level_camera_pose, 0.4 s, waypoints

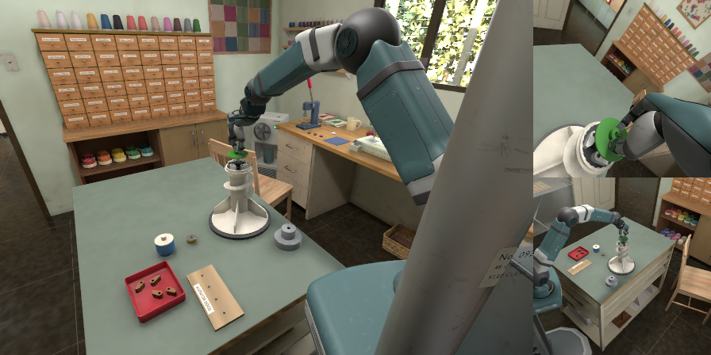R -92 339 851, 0 100 0, -54 0 84, 9, tips 15 29 124, 15 62 125, 7 44 64. Base. Camera 635, 1 46 89, 100 -2 0
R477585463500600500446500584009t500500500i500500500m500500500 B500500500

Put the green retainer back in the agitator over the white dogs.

R477591463500600500446500584000t501507498i501494498
